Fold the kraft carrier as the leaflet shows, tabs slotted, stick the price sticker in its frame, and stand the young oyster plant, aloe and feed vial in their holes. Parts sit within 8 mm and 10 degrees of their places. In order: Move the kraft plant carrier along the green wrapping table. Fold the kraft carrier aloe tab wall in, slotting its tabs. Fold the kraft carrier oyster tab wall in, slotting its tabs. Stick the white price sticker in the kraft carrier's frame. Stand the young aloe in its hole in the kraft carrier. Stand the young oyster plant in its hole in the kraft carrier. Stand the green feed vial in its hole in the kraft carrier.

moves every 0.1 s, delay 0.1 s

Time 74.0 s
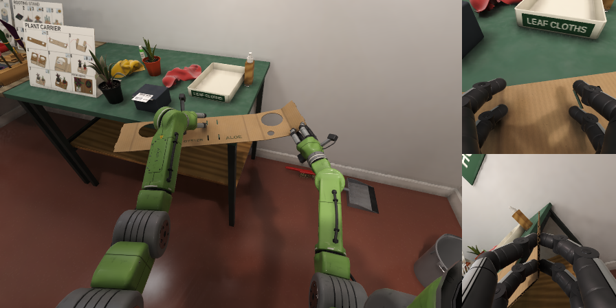C546 R563629409488500599577563510000t519494646i518506647m482505646r482493646e552633272 L458631427505556582600500493080t518548646i518452647m482452647r482548646e450614301 E494545

R493493499502500480500
R492493499503499480500 Lr500506501
R492492499503499480500
R492492499503500480500
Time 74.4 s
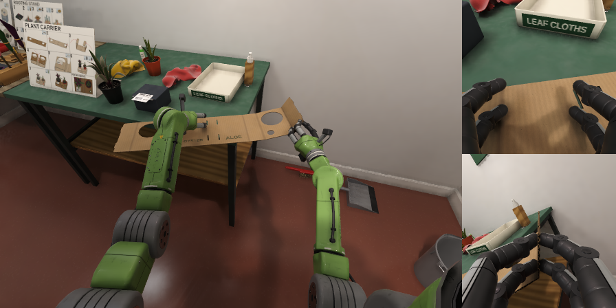C546 R561625409488500599592538512000t519494646i518506647m482505646r482493646e551633272 L458631427505556582600500493080t518548646i518452647m482452647r482548646e450614301 E494545

R491493499502500480500
R491493499502500480500t500532478m500457465r500542465 Lr500506500
R490493499502499480500
R490493499503499480500
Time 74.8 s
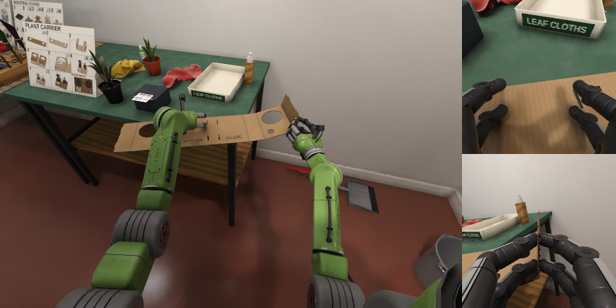C546 R558622409488500599599511512000t519494646i518506647m482505646r482493646e550633272 L457631427506556582600500493080t518548646i518452647m482452647r482548647e450614301 E494545

R489493499503499480500
R489493499502500480500
R488492499502500480500
R487491499502500480500 Lr500506499
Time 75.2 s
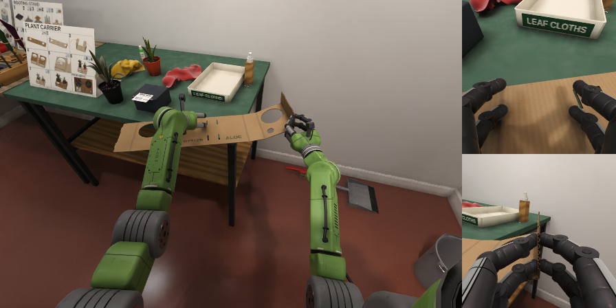C546 R555619408488500599598482512000t519494646i518506647m482505646r482494646e550634271 L457631427506556582600500493080t518548646i518452647m482452647r482548647e450614301 E494545

R486490498502499481500
R485489498502499481500
R484488498502499480500 Lr500506500
R483487498502500480500 Lm500499500
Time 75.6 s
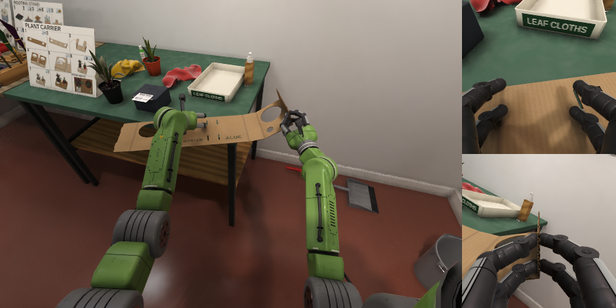C546 R551615408488500599589455511000t519494646i518506647m482505646r482494646e548633271 L457631427505556582600500494080t518548646i518452647m482452646r482548646e450614301 E494545

R483487498503500480500
R482487498503499480500
R482487498502499481500
R482487498502500481500
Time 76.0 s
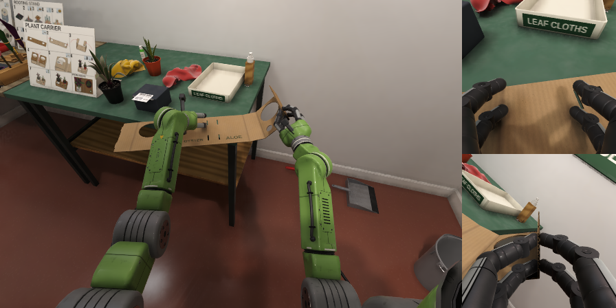C546 R545609407487500599572431509000t519494646i518506647m482505646r482493646e547632271 L458631427505556582600500494080t518548646i518452647m482452646r482549646e451614301 E494545

R481488498503500480500
R480489497503500480500
R479489497502500480500m500457466r500543464 Lm500498501
R478490497502500480500
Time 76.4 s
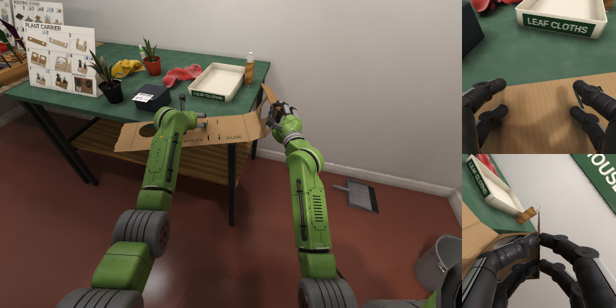C546 R537605406488500599551414506000t519494646i518506647m482505646r482493646e546631271 L458631427505556582600500494080t518548646i518452647m482453646r482549646e451614301 E494545

R478491497503499480500 Lm500497501
R477493497503499480500
R476494497502500479500 Lm500497500r500504500
R475495497502500479500
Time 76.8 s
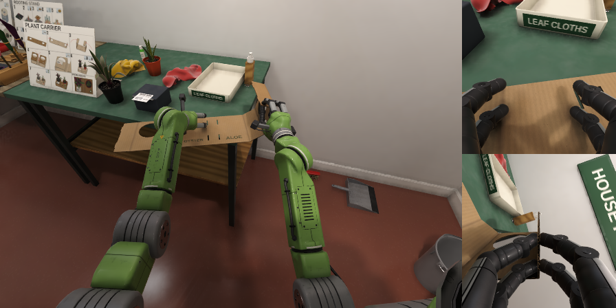C546 R528601405487499599525403503000t519494646i518506647m482505646r482493646e543631272 L458631427505556582600500494080t518548646i518452647m482453647r482549646e451614301 E494545

R475496496503499480500 Lm500497500r500504501
R475499496503499480500
R475501497502500480500
R475503497502500480500 Lm500497500
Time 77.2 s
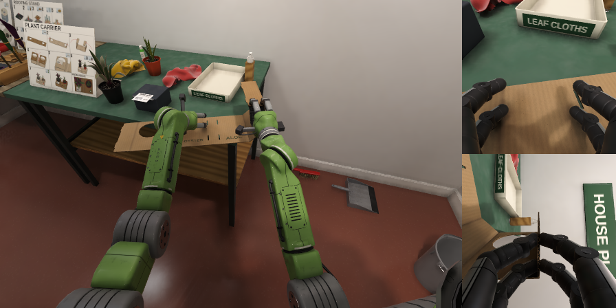C546 R518599403487499599496400499000t519494646i518506647m482505646r482493646e541631272 L458631427505556582600500494080t518548646i518452647m482452647r482548647e451614301 E494545

R476504496502499480500 Lr500504500
R476505497503499480500
R477507497503500480500
R477509496502500480500
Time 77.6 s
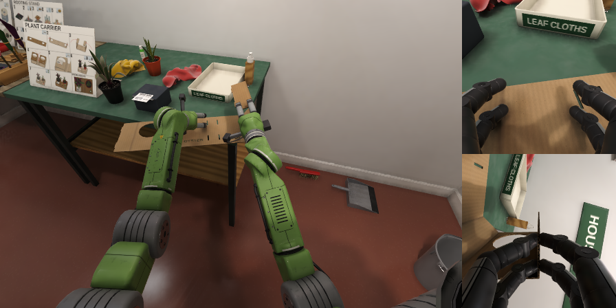C546 R508601402487500599468405496000t519494646i518506647m482505646r482493646e538631272 L458631427505556582600500493080t518548646i518452647m482452647r482548647e451614301 E494545

R478510497502500480500
R479511497502499480500 Lm500496499
R481513497503499480500
R482514497503500480500
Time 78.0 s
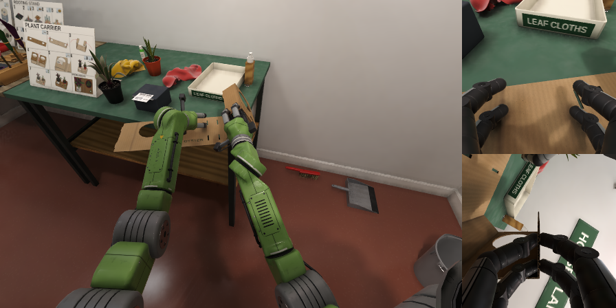C546 R500605401487500599443418493000t519494646i518506647m482505646r482493646e536632272 L458631427505556582600500494080t518548646i518452647m482452647r482548647e451614301 E494545

R483516497502500480500
R484516497502500480500
R486517497502500480500 Lm500497500
R487518498502500480500 Lr500503500
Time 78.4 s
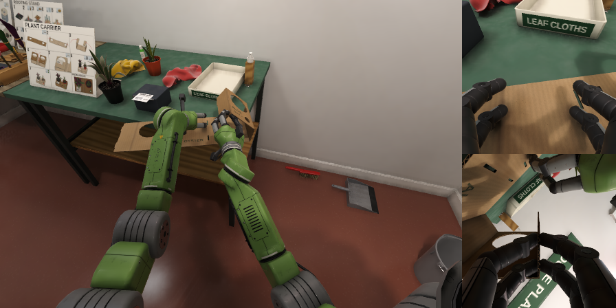C546 R492611400487500599422438490000t519494646i518506647m482505646r482493646e534633272 L458631427506556582600500493080t518548646i518452647m482452646r482548647e451614301 E494545

R489519498502500480500
R491519498503500480500 Lm500497501
R494518498503500481500
R496516499502500481500
